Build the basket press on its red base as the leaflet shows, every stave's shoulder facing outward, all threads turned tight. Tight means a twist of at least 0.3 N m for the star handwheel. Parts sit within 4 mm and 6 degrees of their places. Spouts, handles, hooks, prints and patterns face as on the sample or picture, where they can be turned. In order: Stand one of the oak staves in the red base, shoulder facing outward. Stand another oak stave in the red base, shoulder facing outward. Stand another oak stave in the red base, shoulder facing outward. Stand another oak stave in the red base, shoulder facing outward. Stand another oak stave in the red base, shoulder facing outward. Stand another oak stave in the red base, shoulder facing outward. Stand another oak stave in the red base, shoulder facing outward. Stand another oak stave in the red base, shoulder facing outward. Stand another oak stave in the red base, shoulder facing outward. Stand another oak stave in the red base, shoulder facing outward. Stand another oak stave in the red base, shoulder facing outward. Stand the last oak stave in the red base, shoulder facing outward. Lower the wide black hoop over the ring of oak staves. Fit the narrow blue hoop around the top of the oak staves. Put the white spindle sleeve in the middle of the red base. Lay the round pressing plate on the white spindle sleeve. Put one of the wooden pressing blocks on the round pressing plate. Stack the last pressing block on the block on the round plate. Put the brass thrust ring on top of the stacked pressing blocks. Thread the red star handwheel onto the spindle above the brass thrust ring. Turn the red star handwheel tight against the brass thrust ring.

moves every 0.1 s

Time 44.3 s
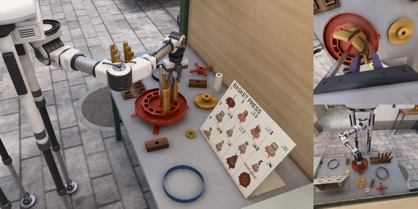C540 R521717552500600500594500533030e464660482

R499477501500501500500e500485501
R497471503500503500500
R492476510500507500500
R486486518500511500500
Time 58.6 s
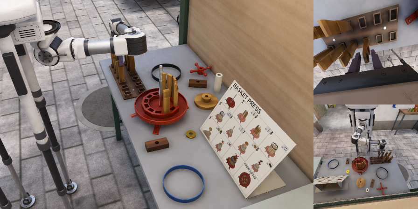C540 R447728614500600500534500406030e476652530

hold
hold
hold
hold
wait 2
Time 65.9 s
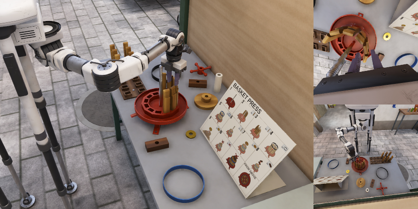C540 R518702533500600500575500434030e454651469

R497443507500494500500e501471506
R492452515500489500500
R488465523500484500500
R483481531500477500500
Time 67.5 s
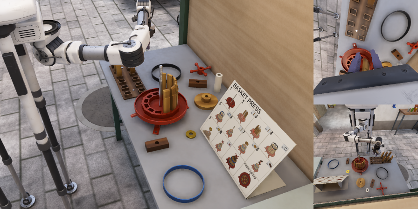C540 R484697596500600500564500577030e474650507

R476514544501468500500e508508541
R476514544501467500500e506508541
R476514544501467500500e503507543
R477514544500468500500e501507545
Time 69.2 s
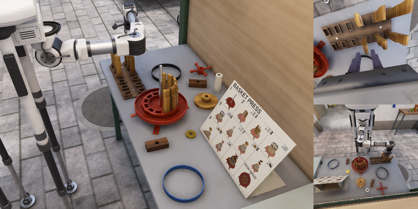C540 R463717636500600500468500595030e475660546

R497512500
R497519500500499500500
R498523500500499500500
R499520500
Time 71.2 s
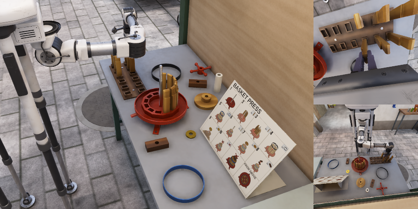C540 R462720635500600500468500595011e474663546

R506475490500513500500e503486490
R508484483500522500500
R512488475500531500500
R515492469499537500500
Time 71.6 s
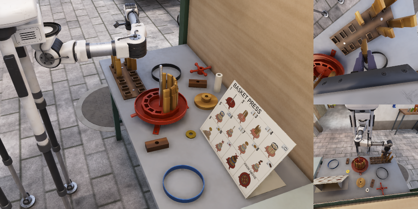C540 R465714628500600500498500600011e476659538

R516492467499541501500e503496466
R516492466500542501500e501494465
R516492466500543500500
R516493466499543500500
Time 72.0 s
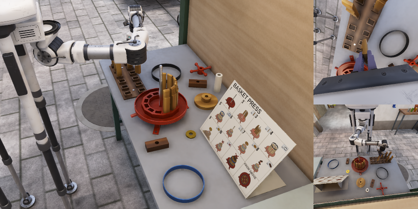C540 R473710612500600501563500577011e476658523

R517492466499543500500
R517492466500543500500e495491467
R517492466500542500500e493488467
R516491466500542500500e492491467
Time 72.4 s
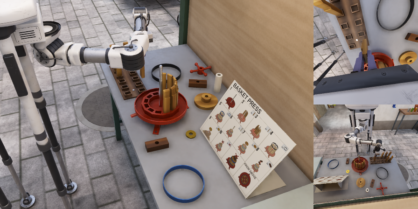C540 R480707597500600501597500524011e474655508

R516491466499543500500e492495471
R517491466499543500500e491494472
R516493467500543500500e489494470
R517492467500543500500e488493471
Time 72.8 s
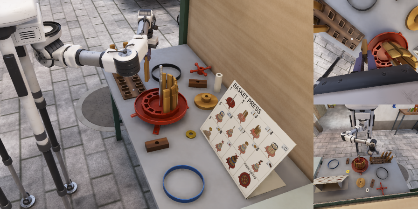C540 R487703584501600500595500468011e470653495

R517491467500542501500e488492474
R516492467500540501500e487493474
R514493471500536500500
R512495475499532500500
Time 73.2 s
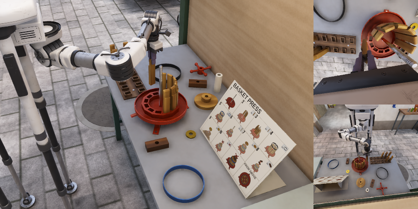C540 R494700569500600500556500417011e465650484

R510500480499526500500
R509506484500519500500
R506515491500511500500e496506492
R504521496500505500500e499508497
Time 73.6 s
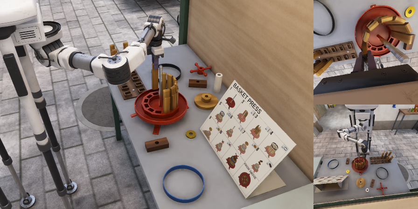C540 R497704563500600500533500406011e462651480

R503518499e500506499
R502511499
R501505500
hold
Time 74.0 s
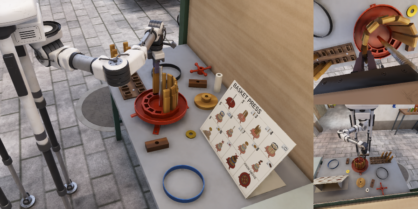C540 R498708562500600500533500406011e462653479

hold
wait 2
R500503501500501500500
R500506501500502500500
R500508501
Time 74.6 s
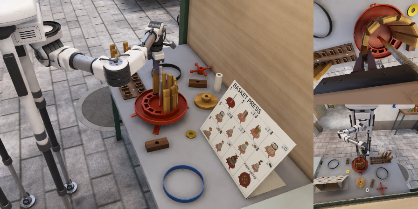C540 R498709563500600500532500405011e462654480

R499508500
R499511500
R500514500
R500514501
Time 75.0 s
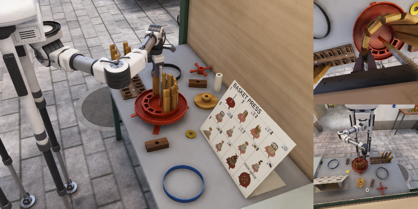C540 R498715563500600500531500405011e462657480

R500511500
R500506500
hold
hold
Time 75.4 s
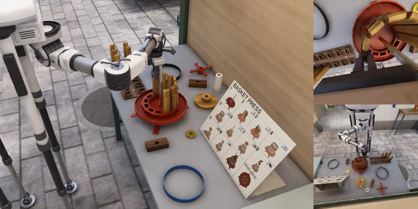C540 R498717563500600500531500405011e463658480

R500502500500500500519
hold
hold
hold
hold
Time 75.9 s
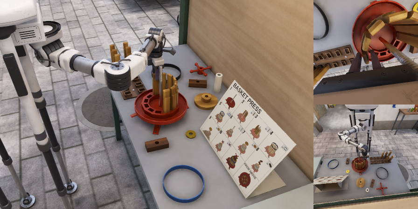C540 R498718563500600500531500405030e463658480

R500499500
R500496500
R500490500
R500482500e500487501
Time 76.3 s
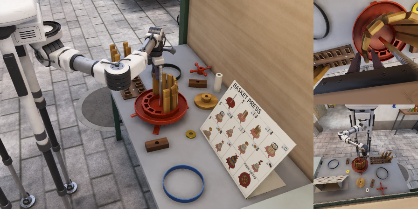C540 R498716563500600500531500405030e463658480

R499473501
R495473507
R488481514
R480491523
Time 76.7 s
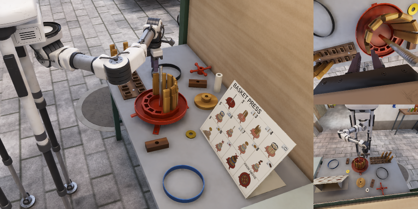C540 R495706566500600500531500405030e463652481

R471498534e512496522
R464503543e515496529
R460504547e517498538
R459504549e517500543
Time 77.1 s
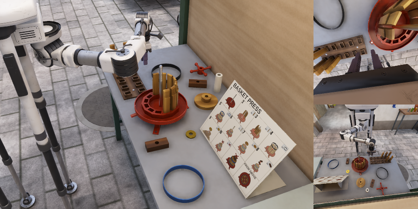C540 R483706581501600500531500405030e469650494

R459504549e515498545
R458504549e513500550
R458504549e510499554
R459504549500499501500e507499556
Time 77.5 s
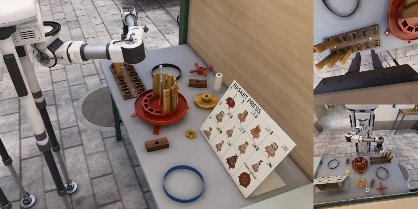C540 R465707602501600500531499405030e475650516

R461503548e504501554
R465503543e500503552
R469505536e498502542
R477509527
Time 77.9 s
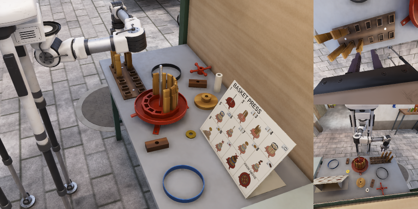C540 R447709624500600499532499405030e475650538

R485515518
R492518510
R497515504
R499509500
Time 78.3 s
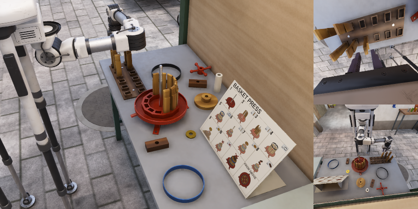C540 R443715629500600499532499405030e475654545

hold
R500501500
hold
R500500500
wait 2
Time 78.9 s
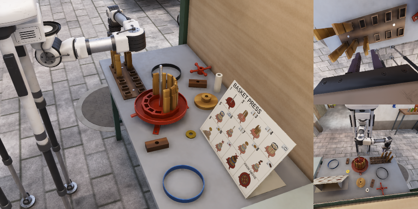C540 R443717629500600500532500405030e475655545

R499506500500499500500
R497513500
R497519499500499500500e500506501
R498522500
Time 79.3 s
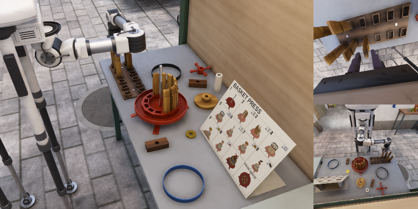C540 R442722629500600500533500406030e475657545

R499520500
R500514500
R501507500
hold
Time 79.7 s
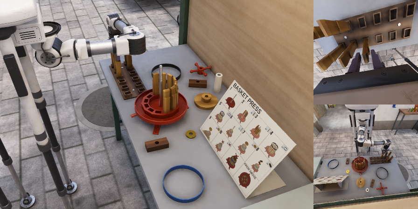C540 R442728629500600500533500406030e475660545

hold
R500500500500500500470
hold
hold
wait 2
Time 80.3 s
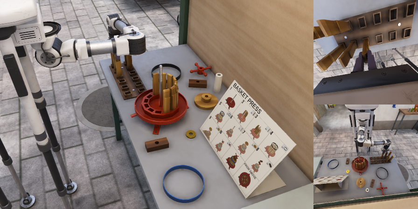C540 R442728629500600500533500406011e475660545

hold
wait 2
R500493500
R500486499
R501477498
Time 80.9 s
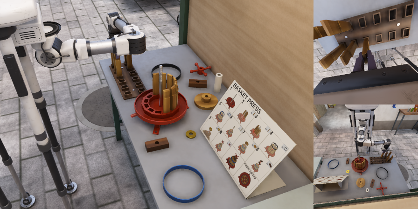C540 R442725629500600500533500406011e475659545

R503471495e501484493
R508474486500502500500e502485484
R514482476500504500500e503490473
R521488464500506500500e503491458
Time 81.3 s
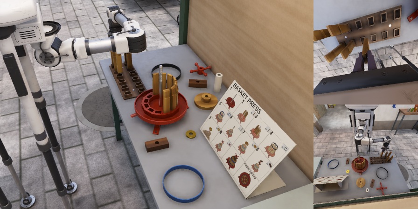C540 R445715623500600500531500405011e476653538

R526490454500507500500e501492447
R529491448500508500500e498496438
R531491446500508500500e493496436
R531491445499508500500e488495439
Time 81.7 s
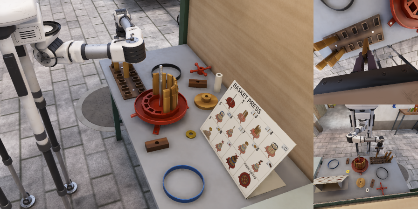C540 R457711601500600501520501402011e475651512

R531491445499508500500e483495440
R531491446500509500500e479496443
R531490446500509500500
R531490446499508500500
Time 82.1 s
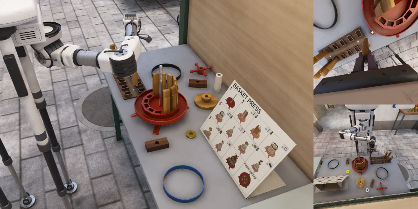C540 R469707580500600501508501400011e466649486

R531491446499508500500e472497454
R531491446500508500500e471497460
R531491446500508500500e471498464
R530492447499508500500e472499468
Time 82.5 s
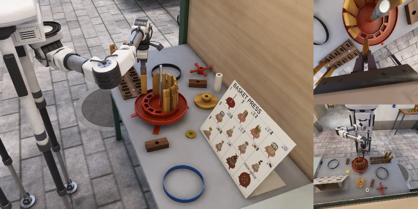C540 R484703553500600501495501400011e453649468

R528492450499508499500e476499476
R525492456499507499500e480500481
R522494462500506500500e484499486
R518501471500505500500e489502490
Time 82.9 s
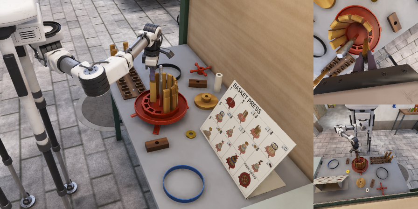C540 R495700534500600500484500401011e444649459

R514507479e493503494
R509515488499502500500
R505520496
R503517500
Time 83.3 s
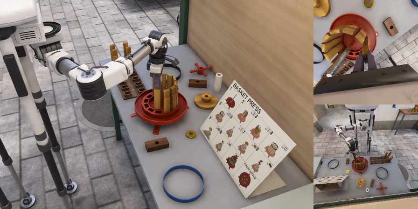C540 R500706527500600500481500402011e443652458

R502511501
R500505501
hold
hold
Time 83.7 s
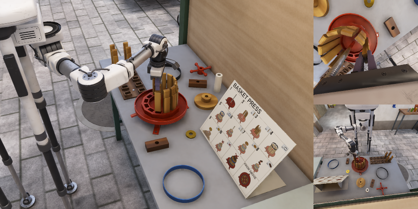C540 R500709528500600499481499402011e443653458

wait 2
R500502499
R501504498
R501506499
R500507500
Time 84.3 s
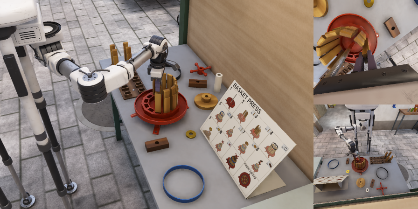C540 R500710527500600499481499402011e443654457

R500511500
R500514500
R500514500
R499511501e500503500
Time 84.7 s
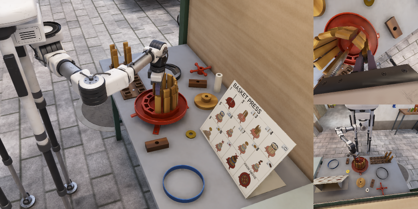C540 R500716527500600499481499402011e443658457

R500506500e500500500
Re500500500
R500500500501500500500
hold
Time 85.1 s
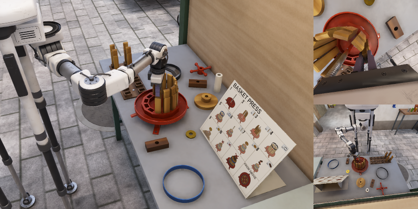C540 R500717527500600500481500402011e443658457

R500500500500500500519
hold
hold
hold
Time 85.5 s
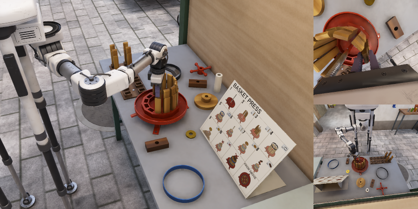C540 R500717527500600500481500402027e443658457

hold
hold
R500499500
R500493500
R500486500
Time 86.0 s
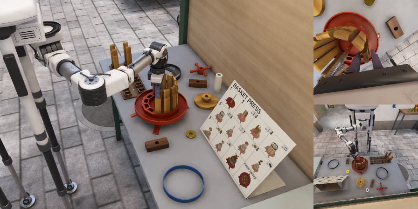C540 R500716527500600500481500402030e443657457

R499477501500499500500
R498471503500497500500e500483501
R495476509500492500500
R491486517500485500500
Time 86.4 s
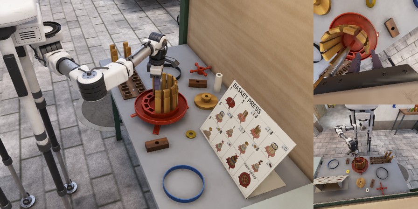C540 R499706529500600500486500401030e443652458

R487495526500477500500
R483500532500470500500
R480502537500466500500e517500516
R478502540500465500500
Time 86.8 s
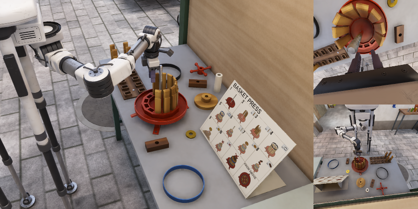C540 R493705540500600500521500402030e449652463

R478502540500464500500
R478502540500463500500
R479502540500464500500e521502525
R479502541501464500500e521499529
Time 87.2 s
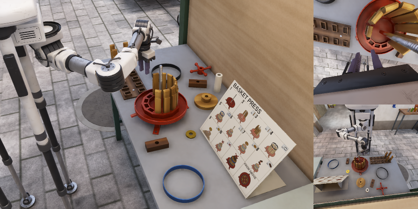C540 R483706560501600500574499433030e458653473

R479502541501464500500
R480502540500464500500
R482502541500463500500
R483502542500463500500e519502538
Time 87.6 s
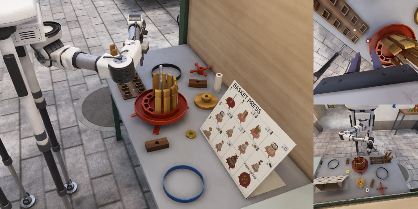C540 R474707578500600500598500482030e467654488

R484502543500464500500e517499540
R485502543500464500500e516501543
R487502543500463500500e513502544
R488502543500463500500
